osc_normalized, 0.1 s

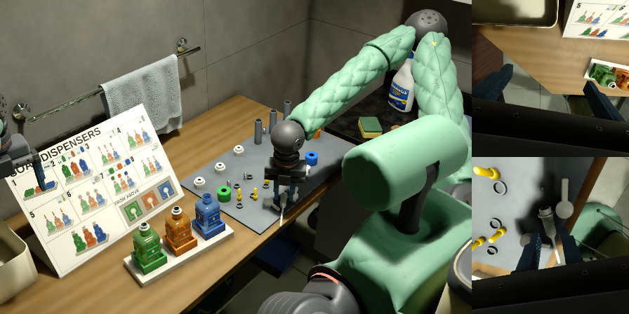R 487 -95 871, 4 -4 -100, -72 -69 0, 31. L 598 557 1137, 0 0 -100, 0 -100 0, 110. Camera -268 643 1776, 64 -48 -59, -60 -80 -1

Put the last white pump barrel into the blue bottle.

[0.002, 0.000, -0.015, 0.000, 0.000, 0.000, 0.44, 0.000, 0.000, 0.000, 0.000, 0.000, 0.000, -1.00]
